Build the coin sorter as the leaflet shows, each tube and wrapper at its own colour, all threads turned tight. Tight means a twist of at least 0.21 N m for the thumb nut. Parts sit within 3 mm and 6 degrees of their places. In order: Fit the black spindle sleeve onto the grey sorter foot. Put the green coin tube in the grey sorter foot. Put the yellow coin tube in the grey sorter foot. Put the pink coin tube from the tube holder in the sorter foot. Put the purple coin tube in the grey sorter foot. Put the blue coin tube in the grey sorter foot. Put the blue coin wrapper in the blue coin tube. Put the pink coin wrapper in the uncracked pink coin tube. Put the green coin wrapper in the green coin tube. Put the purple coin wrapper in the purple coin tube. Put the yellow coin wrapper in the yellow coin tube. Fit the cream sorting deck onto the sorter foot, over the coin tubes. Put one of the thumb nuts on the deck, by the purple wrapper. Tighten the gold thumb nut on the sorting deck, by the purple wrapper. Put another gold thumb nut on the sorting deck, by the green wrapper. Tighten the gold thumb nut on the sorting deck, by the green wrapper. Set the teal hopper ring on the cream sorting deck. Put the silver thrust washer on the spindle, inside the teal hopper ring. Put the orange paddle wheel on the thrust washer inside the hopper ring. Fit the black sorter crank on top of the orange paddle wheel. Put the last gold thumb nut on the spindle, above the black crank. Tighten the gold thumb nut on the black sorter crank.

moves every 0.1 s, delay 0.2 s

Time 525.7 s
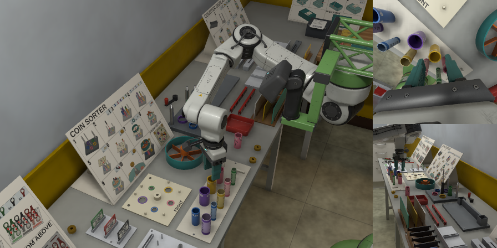C539 R517753499500600500457500590046e546666571

R500505500
R501511500
R501518500
R501521500
R500519500
R500513500
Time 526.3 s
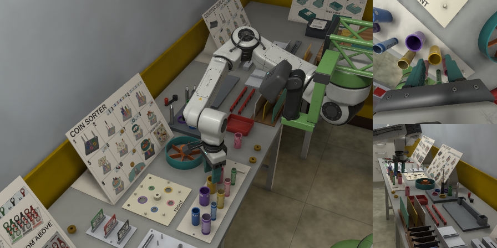C539 R517757499500600500457500590046e545668570

R500507500
hold
hold
R501499500500500500479
hold
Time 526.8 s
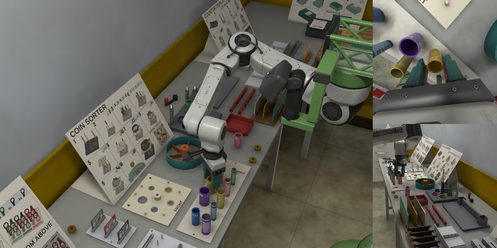C539 R517764499500600500457500590046e543672570

R500500500
hold
hold
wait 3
R500491500
R500480500500500500490
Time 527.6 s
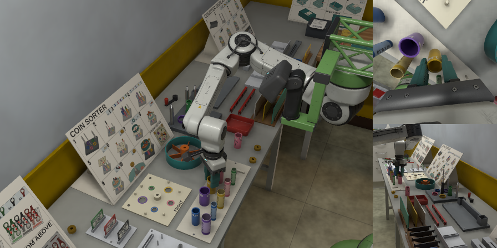C539 R517764499500600500457500590032e543672570

R502467502
R504458505
R509456512e520483517
R514460520e525491525
R521471529e530504533
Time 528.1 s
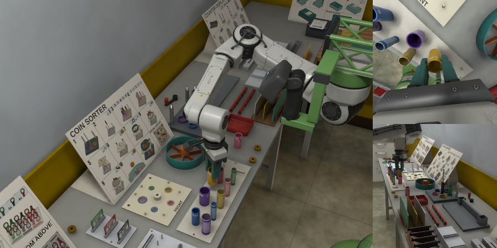C539 R518751500500600500457500590032e547664572

R527482537e537505536
R529493543
R527499546
R521503549
R514503551
